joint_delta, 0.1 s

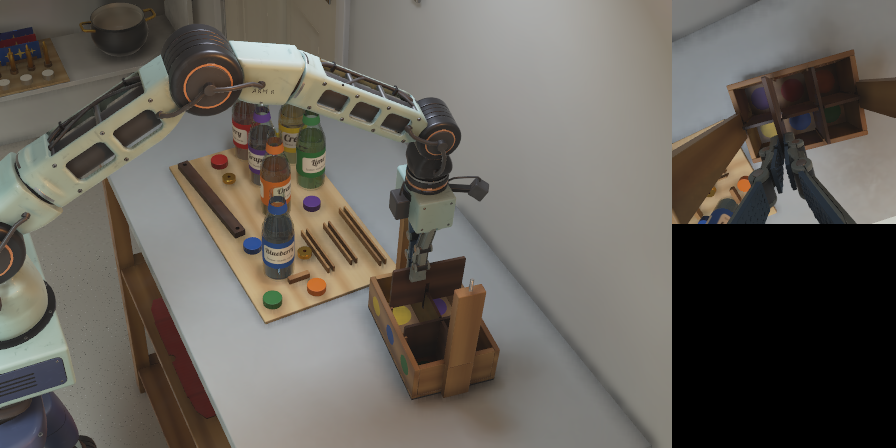R joints 3 53 -7 67 6 60 -4, 653 -73 153, 0 0 -100, -12 -99 0, 4. Torso joints 437. Base. Camera 35 -1055 1309, 32 66 -68, 91 -41 3

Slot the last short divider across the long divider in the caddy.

R500500500499500500500496 B500500500
